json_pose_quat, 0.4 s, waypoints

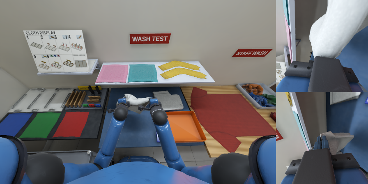R 499 -94 1134, 85 7 -52, -51 -11 -85, 6. L 523 107 1091, 81 5 -59, -58 -12 -81, 20. Base. Head 0 50. Camera 108 0 1688, 64 0 -77, 0 -100 0
{"right": {"position": [0.499, -0.094, 1.134], "rotation": [0.347, -0.662, 0.568, -0.346], "gripper": 0.006}, "left": {"position": [0.523, 0.107, 1.091], "rotation": [0.317, -0.674, 0.582, -0.326], "gripper": 0.020}, "base": [0.000, 0.000, 0.000], "head": [0.000, 0.871]}

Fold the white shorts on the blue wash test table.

{"right": {"position": [0.489, -0.089, 1.169], "rotation": [0.290, -0.686, 0.519, -0.419], "gripper": 0.007}, "left": {"position": [0.511, 0.101, 1.097], "rotation": [0.227, -0.705, 0.553, -0.381], "gripper": 0.082}, "head": [0.009, 0.874]}
